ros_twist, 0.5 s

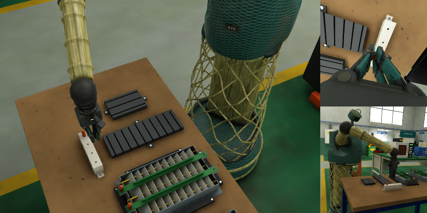R 827 -285 117, 0 0 -100, 81 -58 0, 7. Base. Camera 1397 290 1166, -58 -30 -76, -46 89 0

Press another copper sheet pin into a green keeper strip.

twist: {linear: {x: -0.080, y: 0.212, z: 0.001}, angular: {x: 0.00, y: 0.00, z: 0.00}}
gripper: {position: 0.000}
cmd_vel: {linear: {x: 0.000, y: 0.000}, angular: {z: 0.002}}
